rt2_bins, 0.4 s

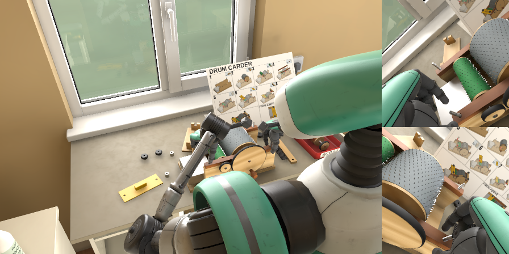R 475 -159 957, -1 -1 -100, 100 -5 0, 17, tips 15 25 124, 15 69 125, 6 43 74, -10 41 64, -22 40 58. L 477 77 992, 0 1 -100, -100 1 0, 18, tips 15 -24 124, 15 -70 126, 6 -44 73, -10 -41 65, -22 -40 58. Base. Camera -215 331 1655, 77 -22 -59, -31 -95 -5

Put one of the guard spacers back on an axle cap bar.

0 128 128 128 128 128 128 211 128 128 128 128 128 128 128 128 128 128 127 129 128 127 129 128 128 133 128 128 128 208 128 128 128 128 128 128 128 128 129 128 128 129 128 128 128 128 128 128
